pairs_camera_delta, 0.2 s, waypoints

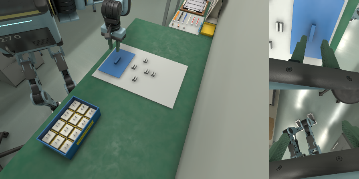R -762 -104 552, -5 59 81, -98 12 -15, 110. L -107 -219 840, -5 59 81, -91 -36 21, 30. Base. Camera 682, 5 -59 -81

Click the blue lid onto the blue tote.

R: position x=+0 y=+0 z=+0 | L: position x=+1 y=+0 z=+0 rotation rx=+0.2 ry=+0.1 rz=+0.1 | base forward=+0 left=+0 turn_left=+0.0
